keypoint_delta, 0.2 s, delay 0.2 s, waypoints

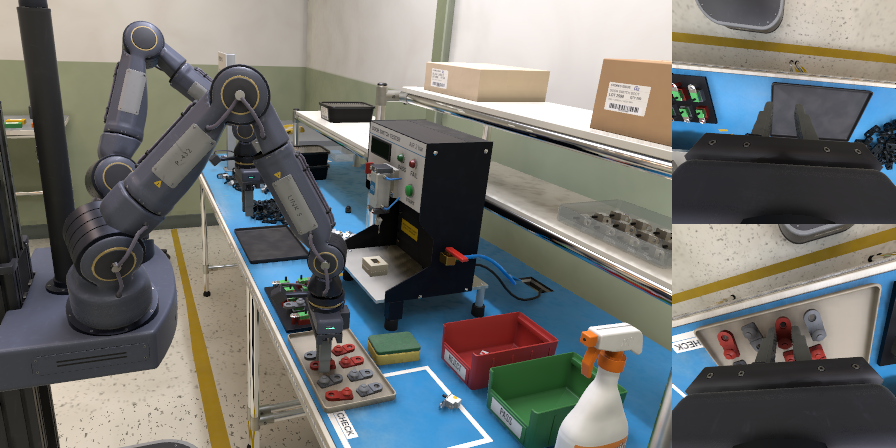R 2 601 889, 0 100 0, -19 0 98, 21. L -220 469 1396, 0 100 0, -34 0 94, 30. Base. Camera 622, 2 34 94, 100 -5 0

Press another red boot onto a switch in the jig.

R489460533496501520503501478 L500500501498501502501500494 B500500500
